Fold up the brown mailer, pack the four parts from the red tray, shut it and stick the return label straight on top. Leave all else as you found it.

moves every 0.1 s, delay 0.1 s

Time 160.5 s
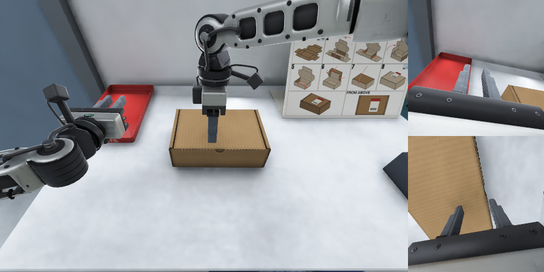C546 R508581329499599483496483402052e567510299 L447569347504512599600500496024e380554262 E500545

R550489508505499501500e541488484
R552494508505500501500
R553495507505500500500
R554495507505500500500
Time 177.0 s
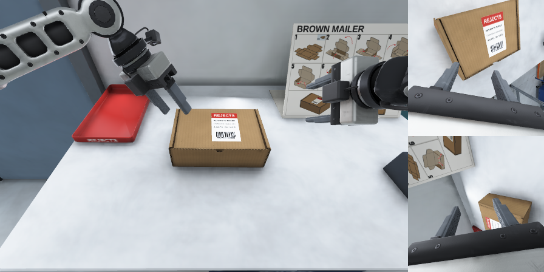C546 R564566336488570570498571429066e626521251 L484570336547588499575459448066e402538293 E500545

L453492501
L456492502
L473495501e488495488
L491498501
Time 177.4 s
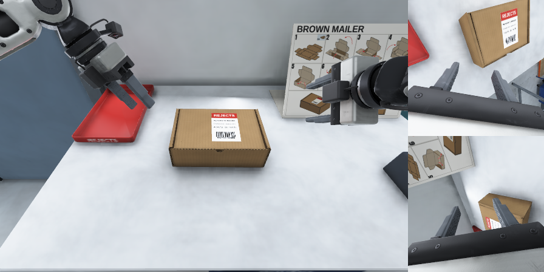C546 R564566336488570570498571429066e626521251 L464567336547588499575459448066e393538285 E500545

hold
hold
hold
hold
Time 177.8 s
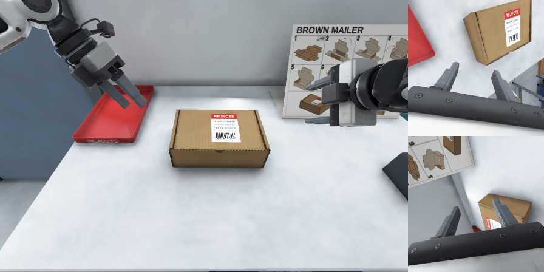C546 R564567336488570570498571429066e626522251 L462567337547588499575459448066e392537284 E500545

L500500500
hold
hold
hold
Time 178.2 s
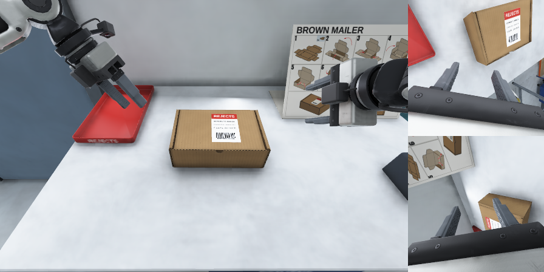C546 R564567336488570570498571429066e626522251 L462567337547588499575459448066e392537284 E500545

hold
hold
hold
hold
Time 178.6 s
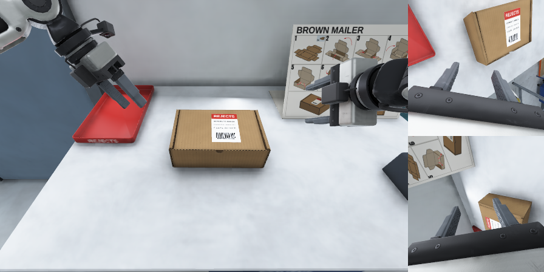C546 R564567336488570570498571429066e626522251 L462567337547588499575459448066e392537284 E500545

done
